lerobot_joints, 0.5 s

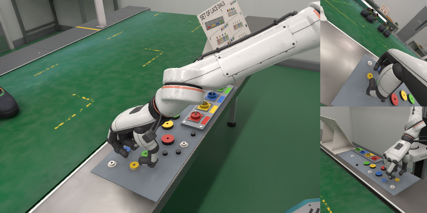R joints -46 31 81 -48 47 46, 619 489 21, 4 0 -100, 98 17 4, 19, tips 24 38 154, 24 95 157, 8 62 105, -14 58 93, -30 55 84. Torso joints 312. Camera 183 839 551, 57 -61 -55, -76 -65 -6
{"j1.pos": -46.4, "j2.pos": 30.8, "j3.pos": 81.0, "j4.pos": -47.7, "j5.pos": 47.1, "j6.pos": 45.7, "grip.pos": 14, "thumb_x.pos": 24.1, "thumb_y.pos": 38.2, "thumb_z.pos": 154.2, "index_x.pos": 24.3, "index_y.pos": 95.0, "index_z.pos": 156.5, "middle_x.pos": 8.5, "middle_y.pos": 61.8, "middle_z.pos": 104.9, "ring_x.pos": -13.7, "ring_y.pos": 57.6, "ring_z.pos": 93.3, "little_x.pos": -30.3, "little_y.pos": 54.9, "little_z.pos": 84.4, "t1.pos": 311.9}

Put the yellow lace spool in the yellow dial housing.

{"j1.pos": -46.8, "j2.pos": 32.0, "j3.pos": 80.8, "j4.pos": -48.8, "j5.pos": 46.4, "j6.pos": 48.2, "grip.pos": 14, "thumb_x.pos": 24.2, "thumb_y.pos": 38.2, "thumb_z.pos": 154.1, "index_x.pos": 24.2, "index_y.pos": 94.7, "index_z.pos": 156.4, "middle_x.pos": 8.4, "middle_y.pos": 62.0, "middle_z.pos": 105.2, "ring_x.pos": -13.8, "ring_y.pos": 57.6, "ring_z.pos": 93.5, "little_x.pos": -30.0, "little_y.pos": 54.9, "little_z.pos": 84.4, "t1.pos": 311.9}
